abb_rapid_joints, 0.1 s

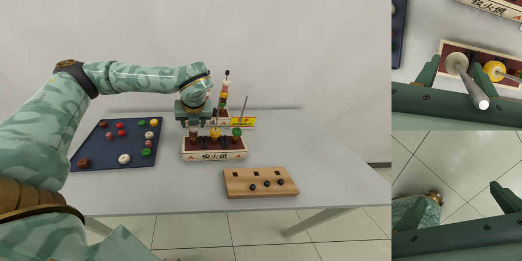R joints 19 63 -42 94 77 -72 44, 369 -434 597, 0 0 -100, 0 -100 0, 110. L joints 112 49 -92 122 -146 121 62, 505 238 968, 33 22 -92, 54 -84 -1, 56. Torso joints 236. Base. Head 30 42. Camera 184 42 1277, 64 37 -67, 50 -87 0
T_ROB_R: MoveAbsJ [18.8,63.5,-42.3,93.9,76.6,-71.6,44.2], vmax, fine, tool0;
T_ROB_R: g_MoveTo 110.0;
T_ROB_L: MoveAbsJ [111.8,48.9,-91.8,121.5,-146.1,120.5,61.9], vmax, fine, tool0;
T_ROB_L: g_MoveTo 56.5;
Set_torso [236.1];
Set_base [0.0,0.0,0.0];
Set_head [29.8,41.9];

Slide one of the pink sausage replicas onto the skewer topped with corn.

T_ROB_L: MoveAbsJ [113.3,47.7,-91.0,125.9,-145.4,124.2,65.0], vmax, fine, tool0;
Set_base [0.0,-0.1,0.0];
